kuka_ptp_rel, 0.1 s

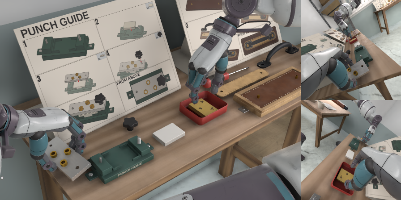R joints 98 48 -84 101 102 -58 -49, 666 -104 825, 0 -1 -100, -5 100 -1, 33, tips 21 21 153, 21 94 155, 9 54 92. L joints 75 62 -58 90 118 -61 -71, 686 309 799, 1 -21 -98, -17 96 -21, 48, tips 22 -24 153, 34 -92 155, 9 -93 155. Torso joints 422. Camera 36 544 1442, 65 -48 -59, -58 -81 2

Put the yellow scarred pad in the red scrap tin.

R: PTP_REL {A1 0.01, A2 0.18, A3 -0.11, A4 0.46, A5 -0.65, A6 0.60, A7 1.35}
R: GRIP(33.4)
R: SET_index({index_x 0.6, index_y 1.4, index_z 0.0})
L: GRIP(33.2)
